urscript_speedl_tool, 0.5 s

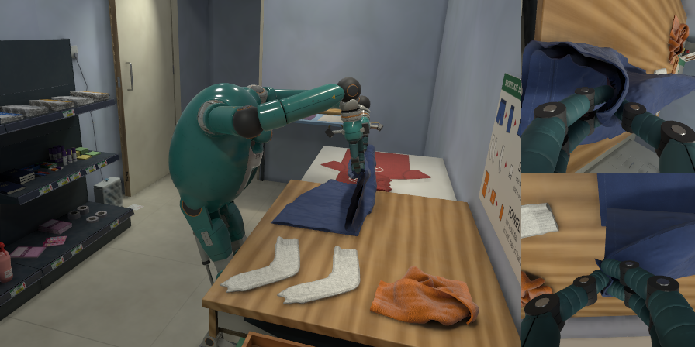R 304 393 1207, 20 98 -5, 28 0 96, 0, tips 0 -8 145, 12 2 147, -12 5 147. L 427 452 1625, -6 65 -76, -6 -76 -65, 0, tips 0 10 145, 12 -3 147, -12 -2 146. Base. Camera 1476, 1 33 94, 100 -3 0

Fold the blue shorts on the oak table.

speedl(in_tool([0.098, 0.001, 0.043, -0.16, 0.06, 0.01]), a=5) # right
rq_move(255) # right
set_thumb([0.000, 0.000, 0.000]) # right
set_index([0.000, 0.000, 0.000]) # right
set_middle([0.000, 0.000, 0.000]) # right
speedl(in_tool([-0.047, -0.043, 0.018, 0.00, 0.05, -0.04]), a=5) # left
rq_move(255) # left
set_thumb([0.000, 0.000, 0.000]) # left
set_index([0.000, 0.000, 0.000]) # left
set_middle([0.000, 0.000, 0.000]) # left
set_base([0.000, 0.000, 0.000])
